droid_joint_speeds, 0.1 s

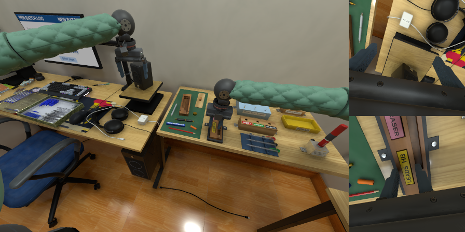R joints 88 46 -94 122 85 -86 -95, 636 -132 34, 0 0 -100, -15 -99 0, 31. L joints 102 55 -89 108 99 -98 54, 733 286 236, 0 0 -100, 0 100 0, 110. Torso joints 556. Camera 146 12 520, 74 9 -67, 13 -99 0

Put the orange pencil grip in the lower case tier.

[0.08, -0.02, 0.08, 0.04, 0.08, -0.08, -0.13, 0.71, 0.00, 0.00, 0.00, 0.00, 0.00, 0.00, 0.00, 0.00, 0.000]
